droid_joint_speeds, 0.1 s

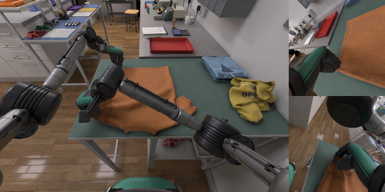R joints 50 2 -61 102 43 -79 3, 361 193 940, 1 3 -100, 29 96 3, 0, tips 17 44 122, 21 59 126, 3 55 125, -12 52 122, -28 53 109. L joints 68 15 -30 46 59 -72 -42, 685 146 936, 2 -3 -100, -64 77 -3, 0, tips 14 -44 124, 21 -53 126, 4 -52 125, -13 -51 122, -28 -54 109. Torso joints 276. Base. Head 0 44. Camera 121 0 1327, 65 0 -76, 0 -100 0

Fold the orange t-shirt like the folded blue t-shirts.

[0.00, 0.00, 0.00, 0.00, 0.00, 0.00, 0.00, 1.00, 0.000, 0.000, 0.000, 0.000, 0.000, 0.000, 0.000, 0.000, 0.000, 0.000, 0.000, 0.000, 0.000, 0.000, 0.000, 0.07, 0.02, 0.04, -0.15, 0.15, -0.15, -0.38, 0.74, 0.001, 0.083, -0.002, -0.003, -0.066, -0.009, 0.000, -0.048, -0.003, 0.004, -0.054, -0.004, 0.004, -0.065, -0.004, 0.000, 0.000, 0.000, 0.00, 0.00, 0.00]
